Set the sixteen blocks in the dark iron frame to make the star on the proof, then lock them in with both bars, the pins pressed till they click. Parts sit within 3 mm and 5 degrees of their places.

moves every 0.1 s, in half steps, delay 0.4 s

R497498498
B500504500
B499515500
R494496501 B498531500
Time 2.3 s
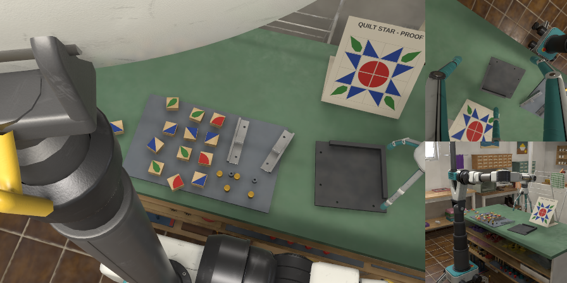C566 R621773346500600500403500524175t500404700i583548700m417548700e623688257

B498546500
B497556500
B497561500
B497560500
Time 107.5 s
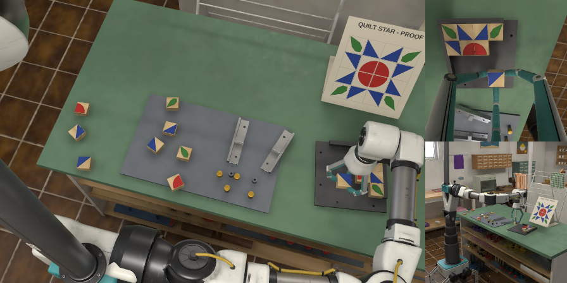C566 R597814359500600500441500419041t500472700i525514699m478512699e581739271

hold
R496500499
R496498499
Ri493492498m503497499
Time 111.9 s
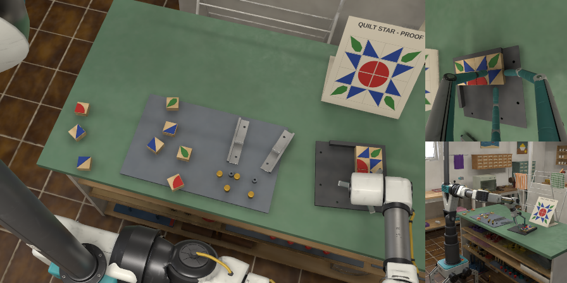C566 R611824357530590530436543436047t500470700i526514699m474514699e576729251

R357488536483472500500
R355494535484472501500
R355496535484472501500
R353498534484470501500
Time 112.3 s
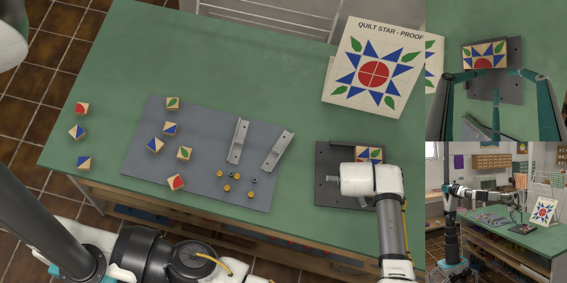C566 R600815359528592529441540430055t500466700i529517699m470516699e576728251

R353496534484470501500
R355498535486470502500
R355496535486472502500e507544612
R353496534486472502500e502544618
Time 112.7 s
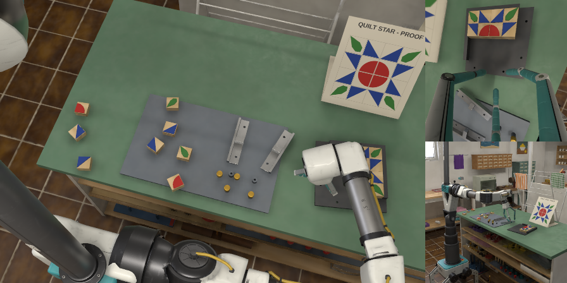C566 R574814365524594524455532417055t500466700i529517699m470516699e579733260

R354496537486470502500
R352496535486470502500
R355498535488470503500
R353496534488470503500
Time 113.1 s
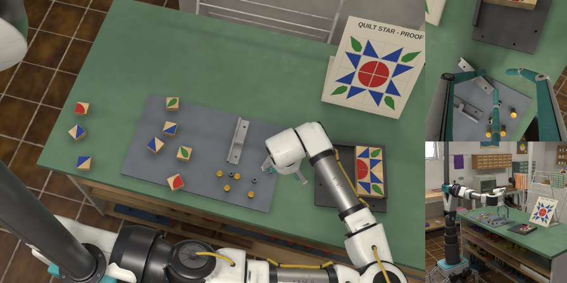C566 R554814369520596520467526409055t500466700i529517699m470516699e581742277

R353498534488470503500
R353496534489470504500e448530635
R355496535489470504500
R355496535489470504500e434508627
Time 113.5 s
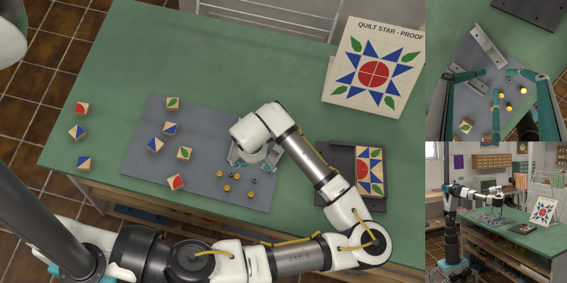C566 R527814376515598515485518403055t500466700i529517699m470516699e579749299

R353498534489470504500e429496624
R353498534490470507500e421490618
R353498534490470507500e418478611
R356496533490470507500e414478603
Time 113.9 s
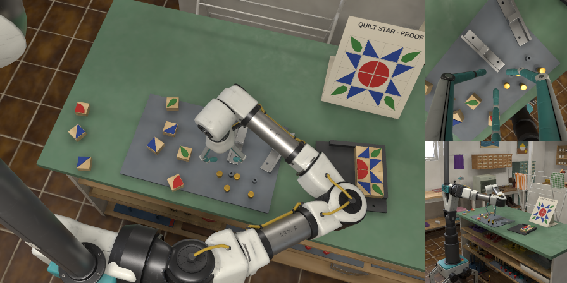C566 R506814380511599512499512401055t500466700i529517699m470516699e570755323

R359496533492470507500
R362498532492470507500
R377502529492470507500
R398506524494472508500
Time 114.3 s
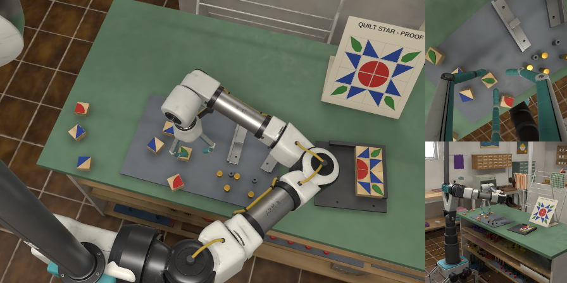C566 R483814385507600507515506401055t500466700i529517699m470516699e557754344

R428512517495478506500
R460514508
R482512501
hold
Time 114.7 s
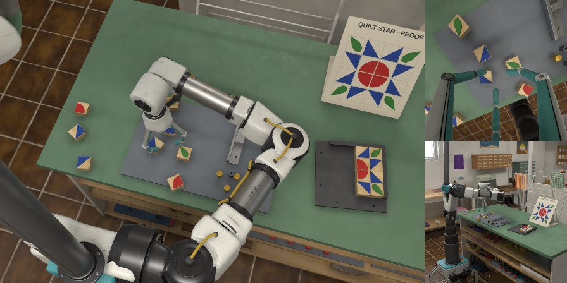C566 R458814391503600502534501406055t500466700i529517699m470516699e541753359

hold
hold
hold
R499516502
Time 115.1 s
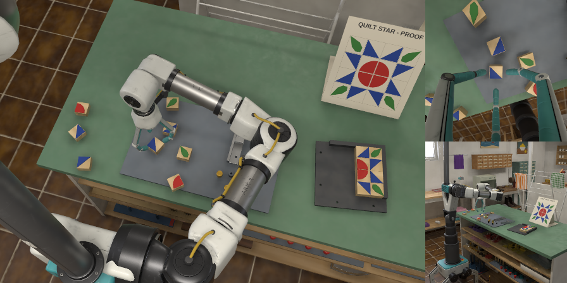C566 R451816393500600500541500409055t500466700i529517699m470516699e534754363

R499534504
R500552503
R499556502t500504500i498499501m503499500
R500546500t500509500i493496501m507496500
R498534499t500511500i490494500m511494500
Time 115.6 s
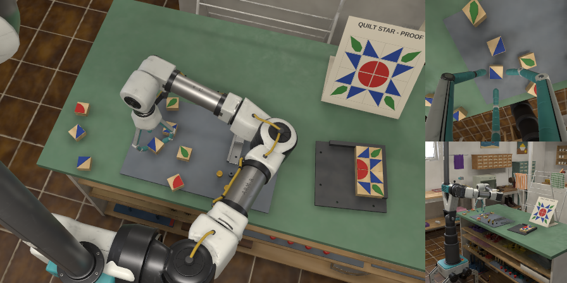C566 R451817393500600500541500409055t500466700i529517699m470516699e534755363

Rt500504499i495497499m505497499
Rt500507498i491493497m507496498
R498504499t500509497i490491496m508496497
Rt500512497i487489496m511494497
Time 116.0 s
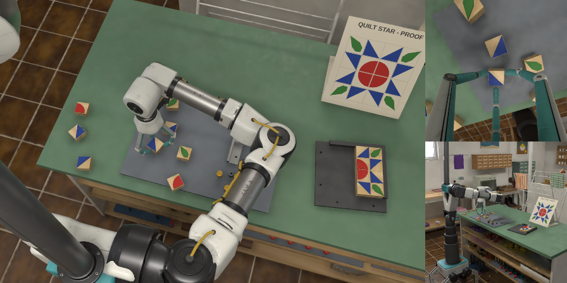C566 R451826393500600500541500409044t500472700i526515700m475514699e534759362

Rt500513497i486488496m512494497
hold
R498490499t500511497i488489496m510495497
R498470499t500510498i490489497m508495498
R510446500t500509498m507496498
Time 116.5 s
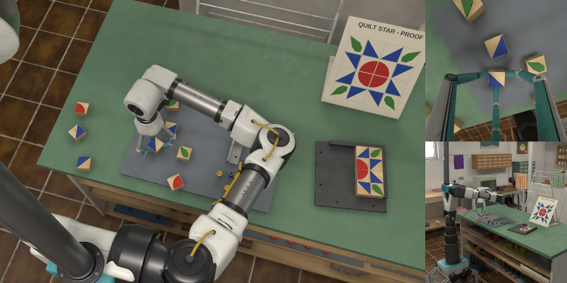C566 R451827393500600500541500409040t500474699i524515699m479512699e534760362

R530424497500496500500i491489497
R562426496500492500500t500509498i491490497m506496499
R598444492500488500500
R623468491500488500500t500508498m505497499
R636484491500486500500i491490497
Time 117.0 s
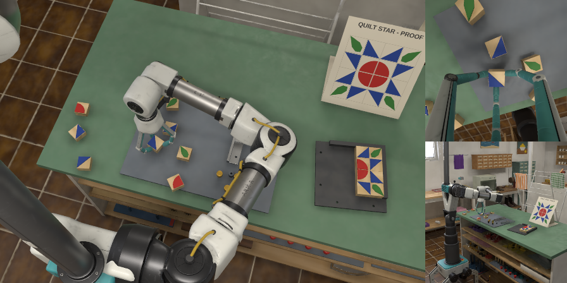C566 R452824393500600500541500409040t500474699i524515700m479512699e534759362

R639494490500486500500
R639498490498486499500
R640498492498486499500m504497498
R640498492498486499500
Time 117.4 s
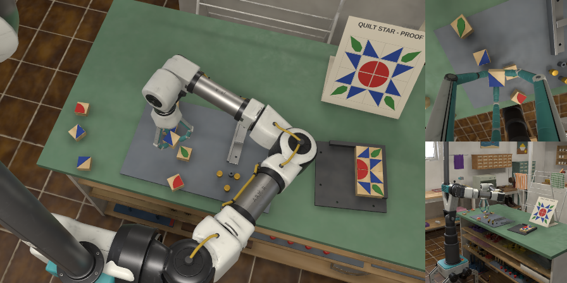C566 R468814393500600501546501411040t500473699i525514700m479512699e545753356

R640498492498486499500i492491497m504497499
R642498490500486497500
R642498490501486498500
R642496490501486498500
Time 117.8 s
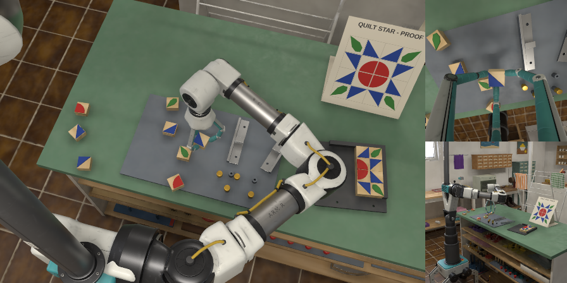C566 R491814392499600500553500415040t500473699i525514700m479512699e560751341

R640496492501486498500
R640496492501486498500
R640498492501486498500
R640498489500486500500
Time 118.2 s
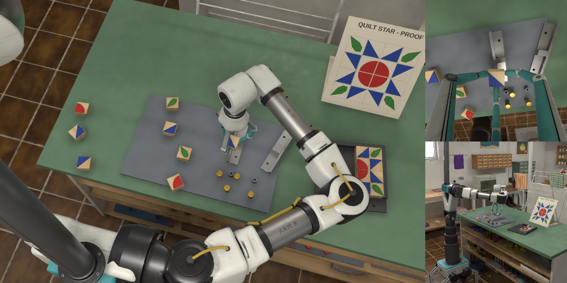C566 R514814391500600500560500420041t500473699i525514700m479512699e570749325

R640498489500486500500m503497499
R640498492501486498500e515484446
R640496492500486497500e512482454
R640496492500486497500
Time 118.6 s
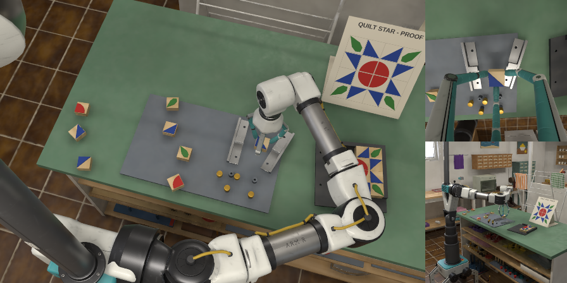C566 R537814390500600500566500425041t500473699i525514700m479512699e576747311

R642496490500486497500
R640498492501486498500
R639496490501486498500
R633496491501486498500
